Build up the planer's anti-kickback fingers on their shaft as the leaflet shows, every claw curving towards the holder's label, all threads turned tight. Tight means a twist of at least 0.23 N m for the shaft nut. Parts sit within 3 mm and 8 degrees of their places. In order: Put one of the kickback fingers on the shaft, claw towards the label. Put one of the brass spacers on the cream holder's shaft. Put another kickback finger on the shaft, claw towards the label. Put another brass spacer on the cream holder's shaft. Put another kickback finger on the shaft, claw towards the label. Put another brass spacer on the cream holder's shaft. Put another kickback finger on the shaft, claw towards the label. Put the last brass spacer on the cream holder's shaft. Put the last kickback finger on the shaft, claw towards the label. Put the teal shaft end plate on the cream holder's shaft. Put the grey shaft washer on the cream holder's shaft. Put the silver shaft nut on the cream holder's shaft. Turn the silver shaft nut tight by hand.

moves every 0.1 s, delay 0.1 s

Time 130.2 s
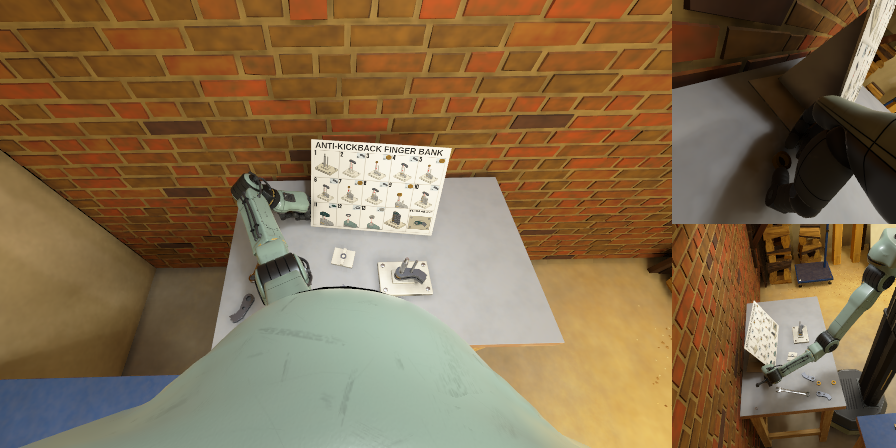C558 R465718395501600503596498529018t522531629i523582630m508552590r487549580e472642304

hold
hold
R500502499t500502500i500499500
R500503500t500505500i500495500
hold
hold
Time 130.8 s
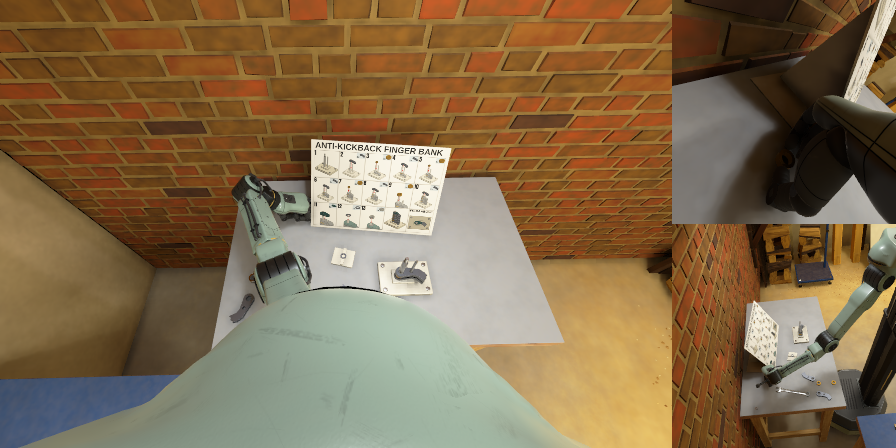C558 R465719395501600504596498529013t522534628i523579630m508552590r487549580e471641304

Ri500496500
Ri500496500
Rt500498500i500500501
Rt500501499i500499499m500500499r500500499
Rt501504498i501496498m500499496r500500496
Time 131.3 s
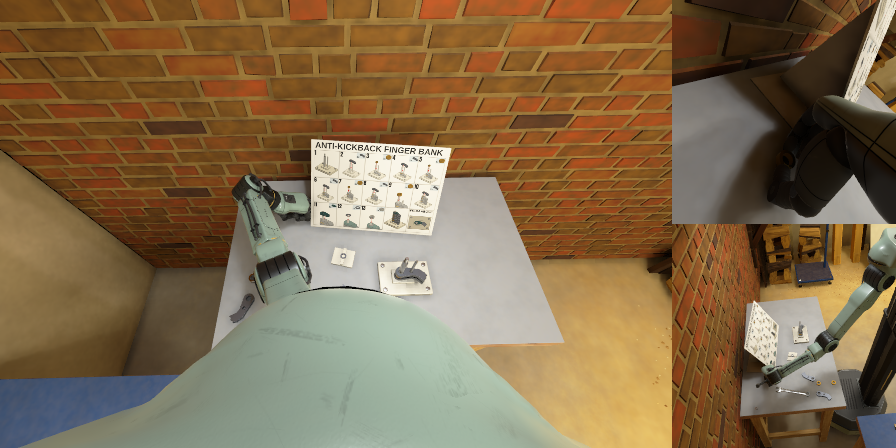C558 R465719395500600504596498529011t522534628i524576630m508552589r487549579e472641304

Rt501507498i501494498
R500502499m500500496r500500496
Rt501507498i501493498m500500496r500500497
R500501499m500500496r500500497
R500497499t501507498m500500496r500501497
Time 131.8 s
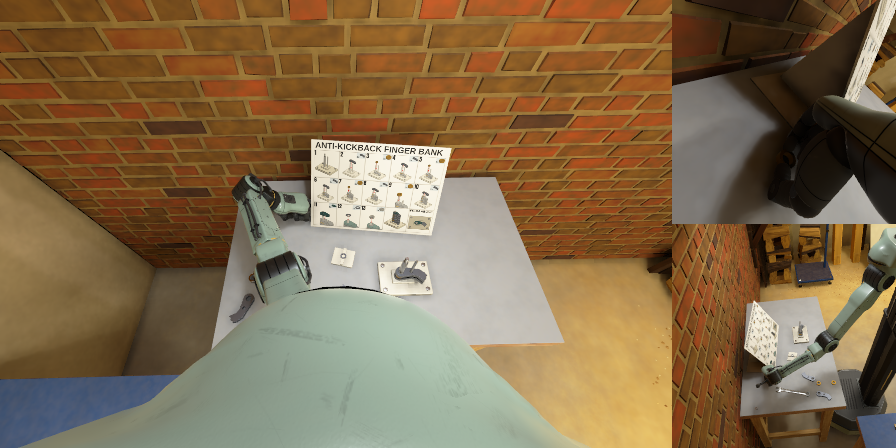C558 R465719395500600504596498529008t522536628i524575629m508552583r487549574e472641304

R500491499i501493498m500500496r500501497
R499482500
R497474501500498500500m500500497r500501497
R491464503501493500500
R484457504500488500500m500501498r500501498
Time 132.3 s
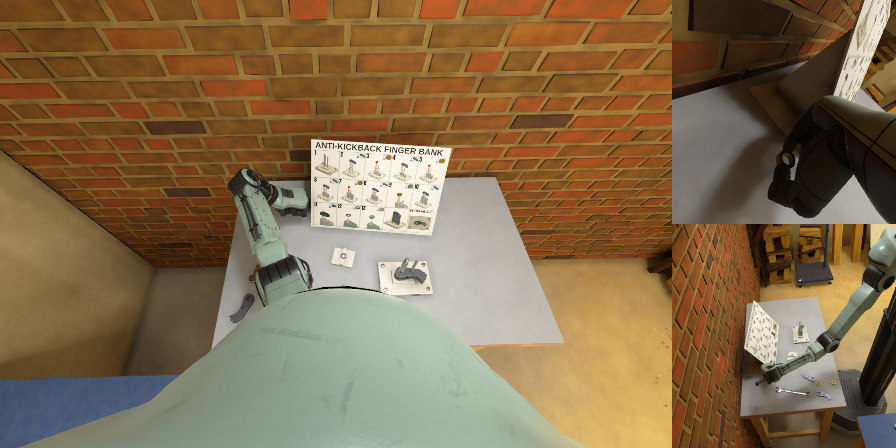C558 R464710395500600504595499531008t522536628i524574630m508552578r487550569e472643302

R479459505500485500500
R478462506500483500500m500502499r500501499
R484460504500482500500
R495456502500485500500
R514457498
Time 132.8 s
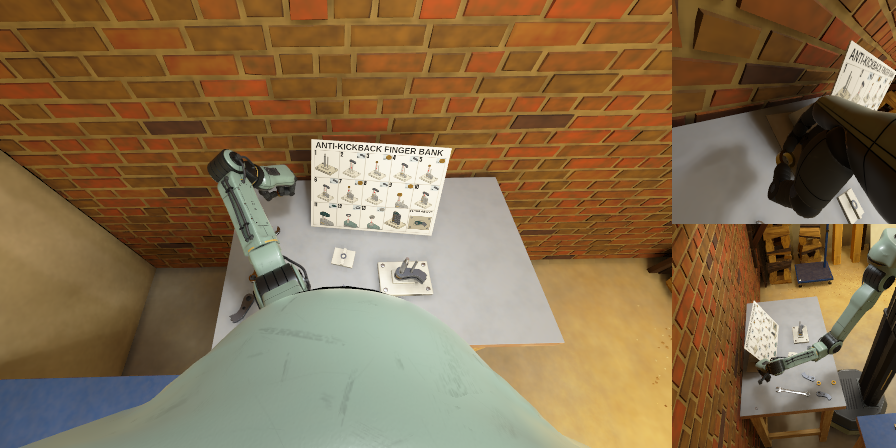C558 R454684397499600504580498560009t522536628i524574630m508554576r487552568e472645298

R532461494
R543469491
R549477491501499500500
R552484491501495500500
R554489492500491501500
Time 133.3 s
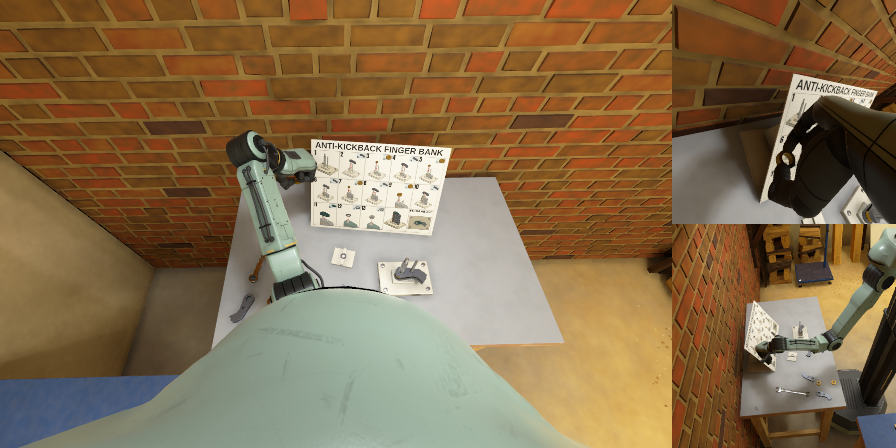C558 R474669394498600506578498563009t522536628i524574630m508554576r487552568e479649296

R555493492500488501500
R555496492501485501500
R555499493501483501500
R554501493501483501500
R550502493501484500500
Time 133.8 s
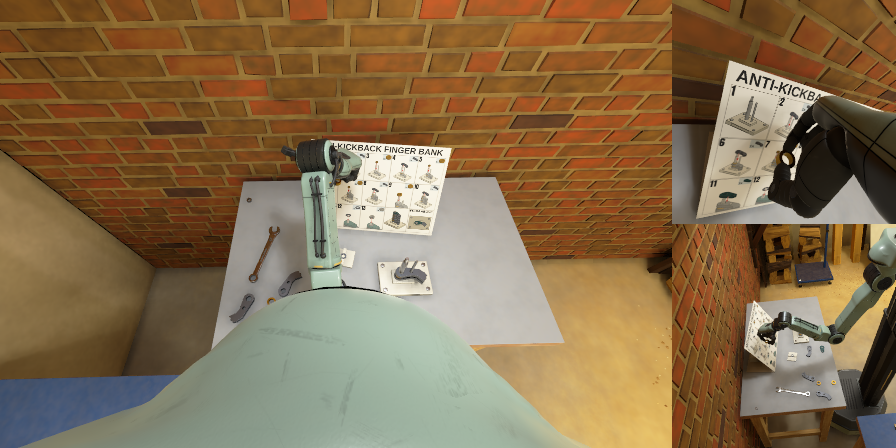C558 R506666389494600505555499583009t522536628i524574630m508554576r487552568e498657286

R544503494501486500500
R531505496501490501500
R519506498501494501500
R508504499
hold
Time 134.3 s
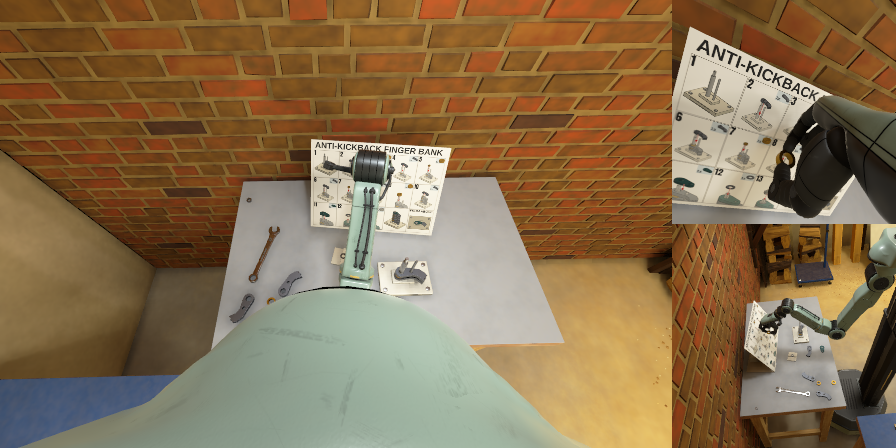C558 R521668387491599506540498592009t522536628i524574630m508554576r487552568e506658282

hold
B500500501
B500500508
B500500521
R499500500 B500500536
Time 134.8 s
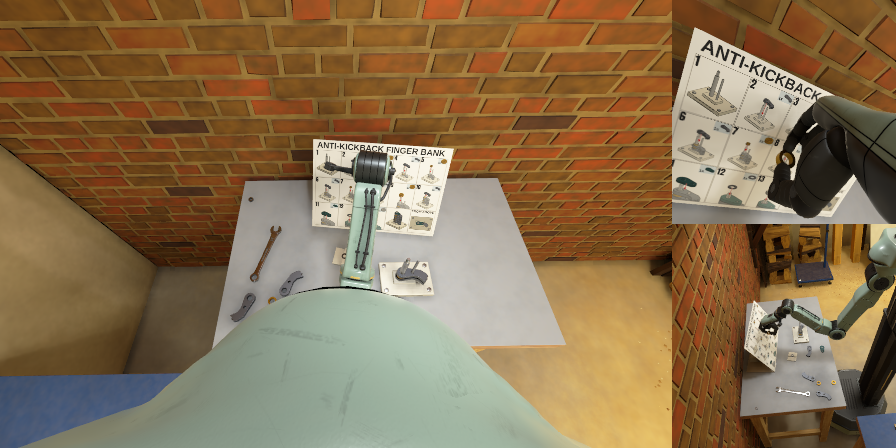C558 R521668387492599506541498591009t522536628i524574630m508554576r487552568e505658282

B500500547
R498500501500499499500 B500500552
B500500552
R500500500500500500500 B500500548
B500500539
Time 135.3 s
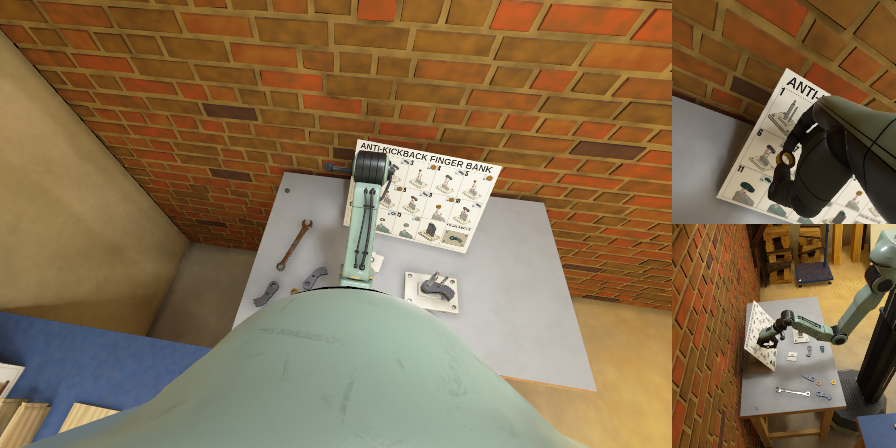C558 R521669387492600506540498592009t522536628i524574630m508554576r487552568e506658282

B500500525
R501499499 B499500510
R502499499 B494500501
B485500499
B474500499
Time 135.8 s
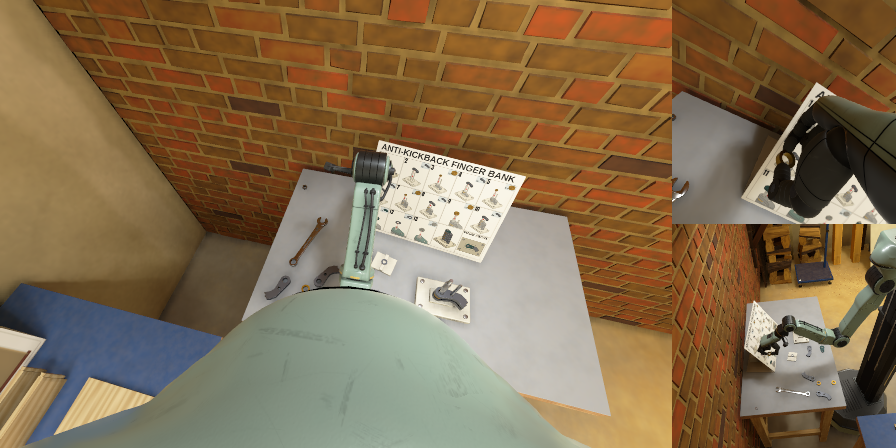C558 R521669386492600505540498592009t522536628i524574630m508554576r487552568e505658281

B464500500
B455500500
B449500500
B445500500
B443500500
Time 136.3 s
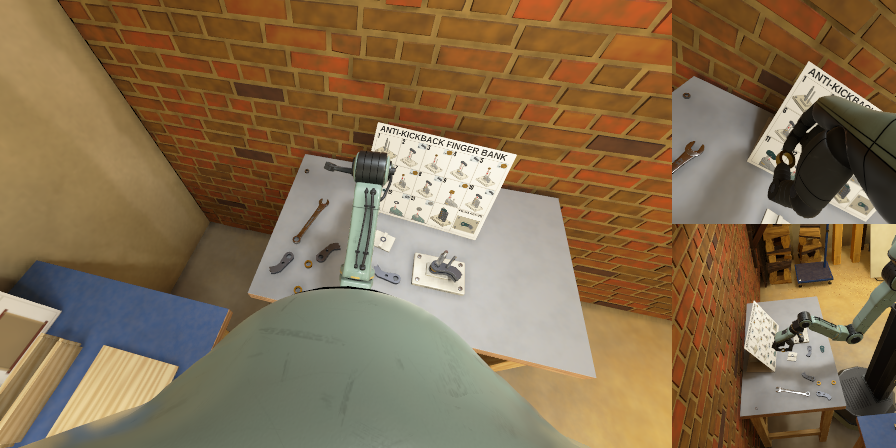C558 R521668387492600505540498592009t522536628i524574630m508554576r487552568e506658282

R500500500 B443500500
B445500500
B450500500
B457500500
B466500500
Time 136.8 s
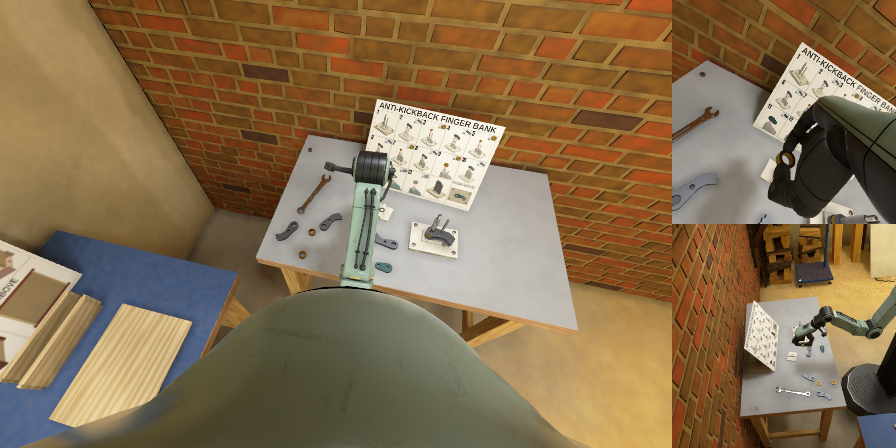C558 R521668387492600506540498592009t522536628i524574630m508554576r487552568e506658283

B476500500
B486500500
hold
hold
hold
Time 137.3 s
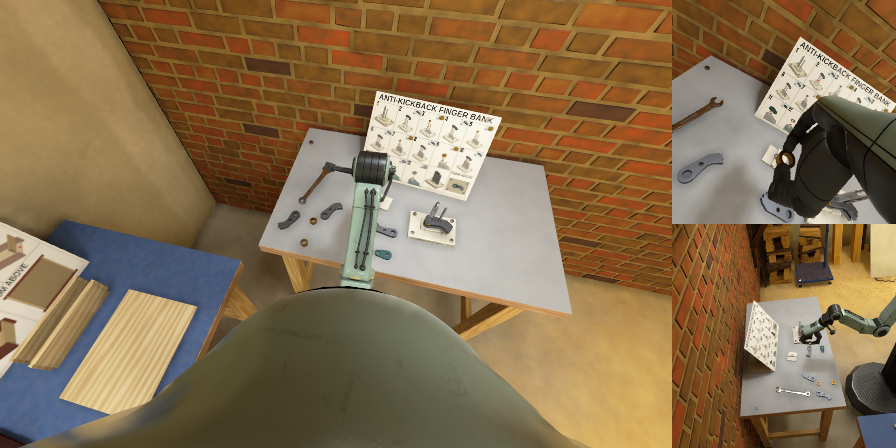C558 R521668387492600506540498592009t522536628i524574630m508554576r487552568e506658282

hold
hold
R504494498500497500500
R510491499500494500500
R521491499500491501500
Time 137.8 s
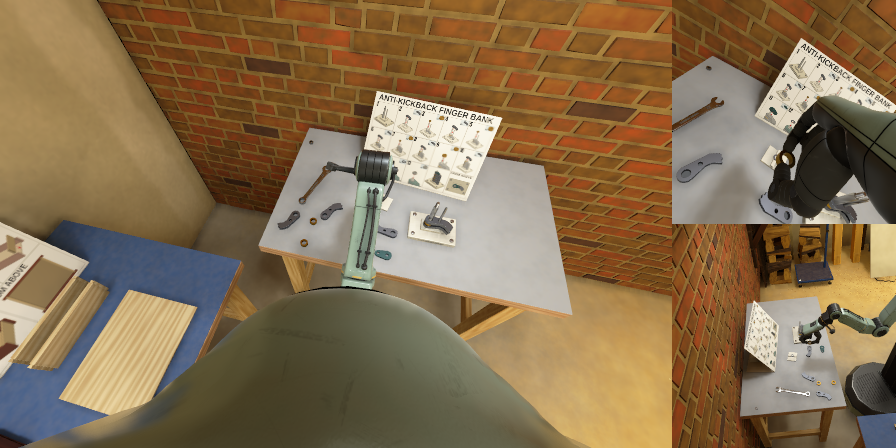C558 R523667387492600506537498593009t522536628i524574630m508554576r487552568e506658283

R530494497500487501500
R539497495500484502500
R545500494500482502500
R547502495501482501500
R547504495500482501500
